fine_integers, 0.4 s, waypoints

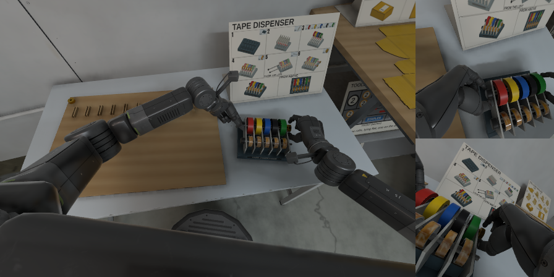R 475 -240 67, 53 17 -83, 84 4 54, 18, tips 15 24 124, 15 70 125, 7 44 72, -10 40 64, -22 40 57. L 475 -62 62, -35 -69 -64, -85 -5 52, 15, tips 15 -26 125, 15 -68 126, 6 -44 70, -10 -41 63, -21 -39 58. Base. Head 7 58. Camera 77 7 621, 50 7 -87, 12 -99 -1
47541,-23962,6685,18571,20403,7201,1796,1517,2380,12392,1496,6964,12535,656,4388,7151,-984,3962,6408,-2193,3950,5687,47475,-6196,6195,18031,-13782,1926,1526,1525,-2599,12459,1516,-6833,12556,615,-4418,7044,-995,-4060,6257,-2120,-3888,5831,0,0,0,1252,10086

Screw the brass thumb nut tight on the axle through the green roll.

47348,-24111,6341,16991,18876,9011,1783,1490,2410,12392,1490,6855,12529,660,4361,7432,-984,4024,6544,-2112,3946,5896,47555,-6239,6250,17504,-11954,-234,1506,1506,-2606,12460,1510,-6818,12549,616,-4402,7373,-993,-4059,6568,-2079,-3889,5912,-1,-6,-3,1223,10084
